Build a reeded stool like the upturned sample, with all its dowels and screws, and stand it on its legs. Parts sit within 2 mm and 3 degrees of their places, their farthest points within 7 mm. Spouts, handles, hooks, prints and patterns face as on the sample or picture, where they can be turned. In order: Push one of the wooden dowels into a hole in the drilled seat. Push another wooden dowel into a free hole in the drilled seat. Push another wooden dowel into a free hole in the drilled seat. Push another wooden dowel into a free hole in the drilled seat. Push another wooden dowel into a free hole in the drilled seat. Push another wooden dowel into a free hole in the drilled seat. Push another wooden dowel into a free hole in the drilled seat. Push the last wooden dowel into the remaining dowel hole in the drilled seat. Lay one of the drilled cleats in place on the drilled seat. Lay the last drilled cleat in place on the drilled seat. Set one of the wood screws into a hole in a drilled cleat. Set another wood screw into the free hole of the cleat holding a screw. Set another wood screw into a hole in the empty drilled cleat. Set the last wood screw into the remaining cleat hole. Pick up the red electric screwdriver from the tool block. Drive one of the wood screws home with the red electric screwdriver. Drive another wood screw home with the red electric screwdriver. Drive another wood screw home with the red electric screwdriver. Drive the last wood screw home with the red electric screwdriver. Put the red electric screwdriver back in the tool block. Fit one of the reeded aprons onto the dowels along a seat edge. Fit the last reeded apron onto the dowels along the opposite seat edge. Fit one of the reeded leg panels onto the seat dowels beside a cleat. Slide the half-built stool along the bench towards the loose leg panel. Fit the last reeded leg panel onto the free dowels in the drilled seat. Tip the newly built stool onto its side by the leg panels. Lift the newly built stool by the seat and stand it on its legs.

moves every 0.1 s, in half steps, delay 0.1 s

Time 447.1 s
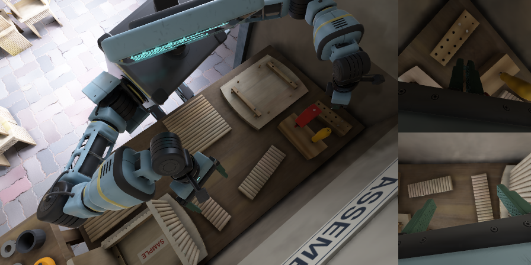C570 R498650257542585468435503424110e408630250 L615679338533594490468501405007e584631421

hold
hold
hold
L488486489e497488492
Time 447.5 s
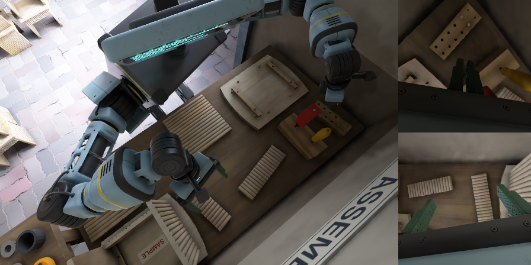C570 R498650257542585468435503424110e408630250 L613680339533594490469500405007e584631421

L475468478498502501500e494478485
L463448465497502502500e490470472
L454438459495502503500
L448430454495502503500
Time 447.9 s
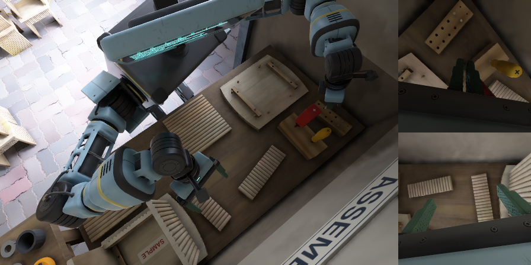C570 R498650257542585468435503424110e408629250 L606670332531594487468498405007e582626416

L447430452496502505500
L449432452496502505500
L454438459
L465452468497500502500e480470472
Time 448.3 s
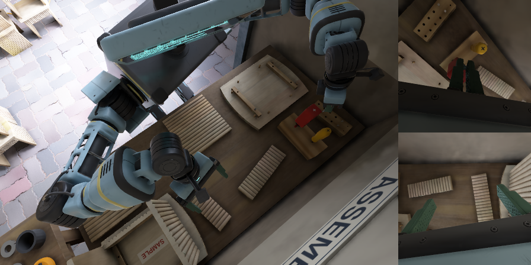C570 R498650257542585468435503424110e408629250 L595655323528595485467494406007e578619407

L477466477
L488484489498502501500
hold
hold
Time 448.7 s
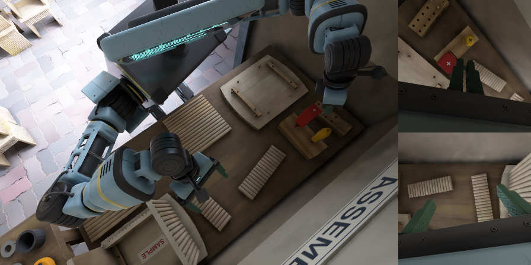C570 R498650257542585468435503424110e408629250 L591650320527595483467493406007e576616404

hold
hold
B499500505
B497499518
B494498536
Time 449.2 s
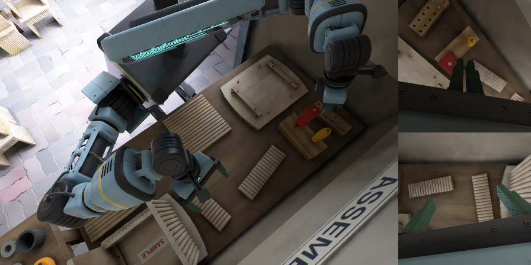C570 R501650258542585469437503422110e411629250 L593651323528595484469493405007e575616408

B491498552
B490497559
B490497557
B492498548
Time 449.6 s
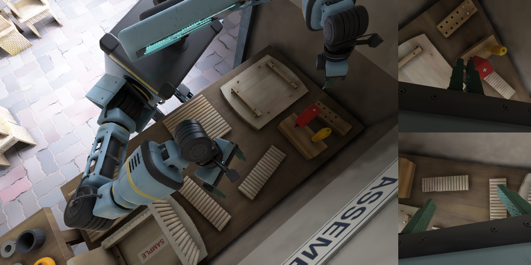C570 R518650271547585476451503413110e431629247 L598651350530595488485493401007e567616430

B495499533
B498499514
hold
hold
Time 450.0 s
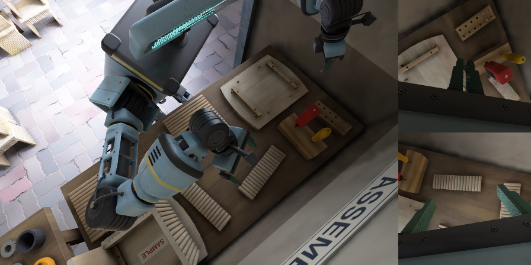C570 R524650276548585479456503410110e438629247 L599651360531595490490493401007e563616438

hold
hold
L483514507503496505500
L463530514507492510500
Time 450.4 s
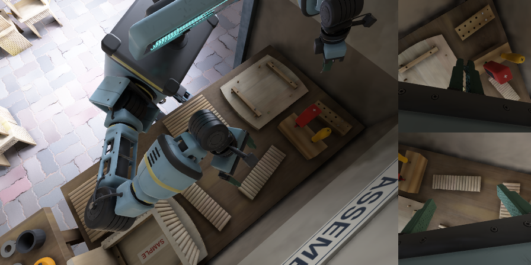C570 R524650276548585479456503410110e438629247 L597652360530595491492494401007e563616438

L445548519511488512500
L434556524512486514500
L424560524515482511500e502506506
L418562523515480507500e502504499
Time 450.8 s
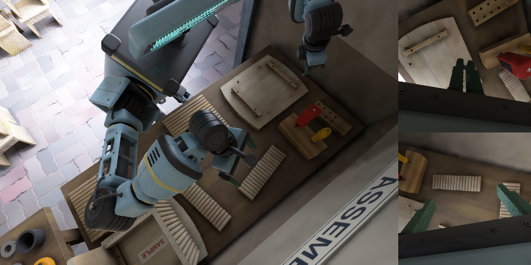C570 R524650276548585479456503410110e438629247 L584663365522598503503502400007e564619440

L418560519516480501500e501504492
L418558519513480498500e501502487
L419558518513480494500
L420558515509480491500
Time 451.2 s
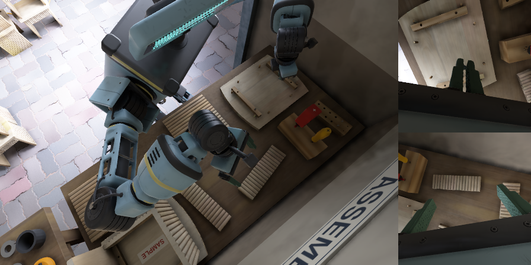C570 R524650276548585479456503410110e438629247 L566676369523596516518512402007e564619437

L420558515506480491500
L420558515501480492500
L421558516496482491500e498506470
L424558517493482490500e498504470
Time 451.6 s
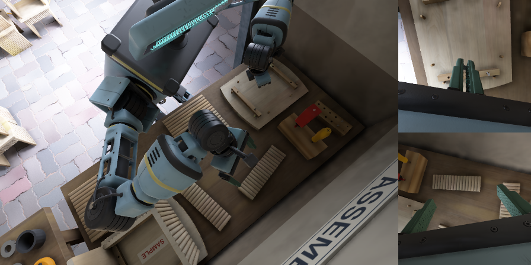C570 R524650276548585479456503410110e438630247 L548689373528594521532511406007e564621431

L433554516490484492500
L442550514488486496500
L455540512489490498500
L467528509492494499500
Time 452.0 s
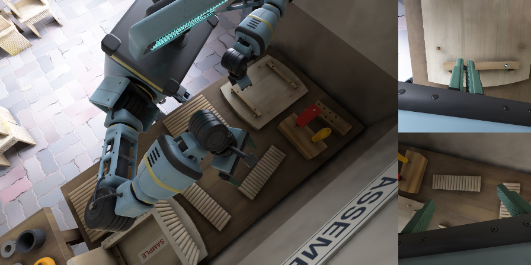C570 R524650276548585479456503410110e438629247 L536699376531594516542502409007e564624425

L482514503494496499500
hold
hold
hold
hold
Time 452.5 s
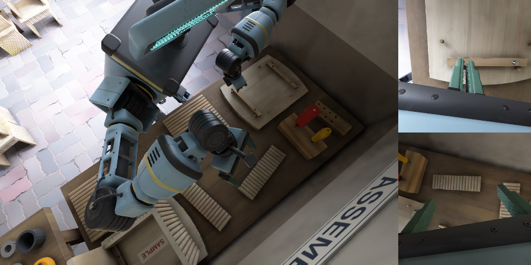C570 R524650276548585479456503410110e438629247 L533701377531594515544500410007e565625424

L503512500
L504524499
L503528498
L502526499
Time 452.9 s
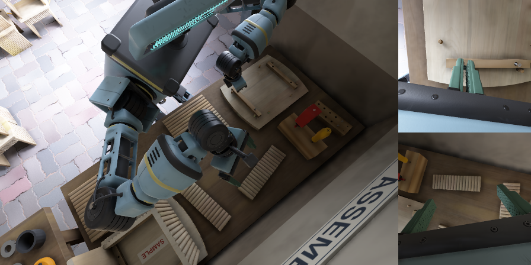C570 R524650276548585479456503410110e438629247 L534705377531594515544500410007e565628424

L500522500
L501518502
L501514502
L500510500501500502500
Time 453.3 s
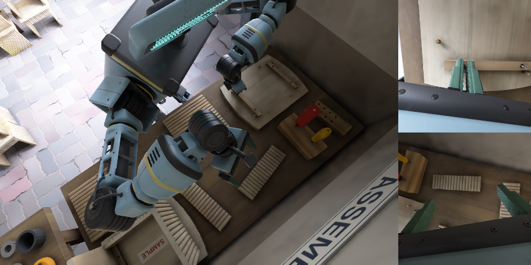C570 R524650276548585479456503410110e438629247 L534709377531594515544500410007e566631423

L500508500
L500508500
hold
L500504500
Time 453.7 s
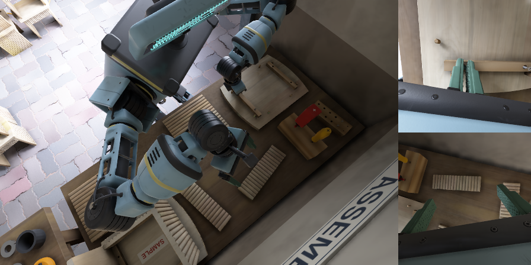C570 R524650276548585479456503410110e438629247 L534710377530594515544500410007e566631423

hold
hold
hold
L500504500500500500511
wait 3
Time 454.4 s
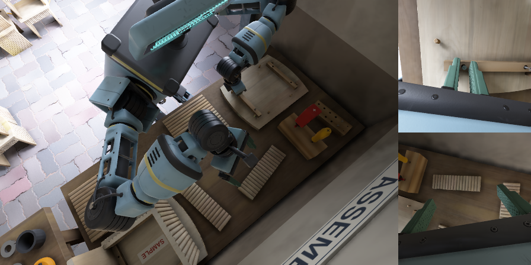C570 R524650276548585479456503410110e438629247 L534711377531594515544500410018e566632422

L500494500
L500482500
L500476500e497480507
L500476500e495480503
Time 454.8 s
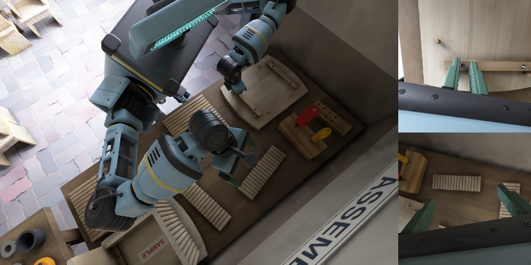C570 R524650276548585479456503410110e438629247 L534708377531594515544500410018e566629423

L500482500e496482505
Le497490502
hold
L500498500
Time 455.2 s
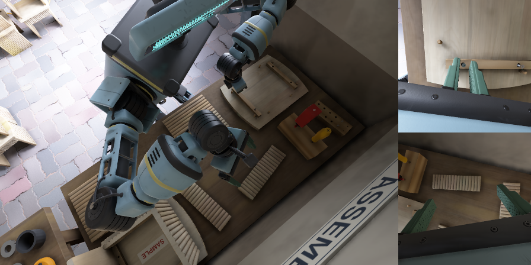C570 R524650276548585479456503410110e438630247 L534706377530594515544500410018e565627424

hold
B500498497
B500493488
B500485476
B499477464
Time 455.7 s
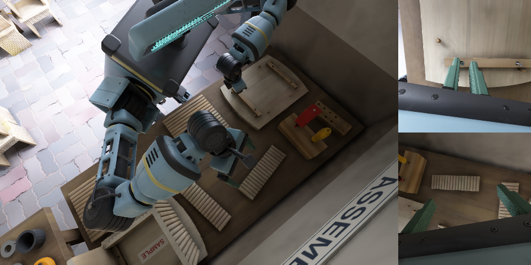C570 R520650273548585477454502411110e431630245 L533706373531594514541500409018e565627416

B499472455
B499470451
B499470452
B498473457
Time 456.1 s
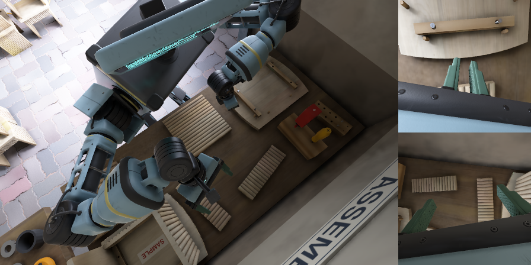C570 R497650252544585471442503419110e404630237 L523705350532594510529501404018e560627388

B499479466
B500487478
hold
hold
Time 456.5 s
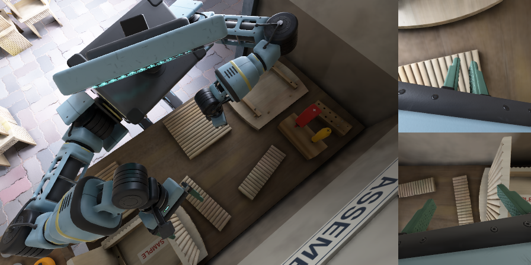C570 R479650240542585468435503424110e390630234 L515705335534594508520501402018e556627373

hold
hold
hold
hold
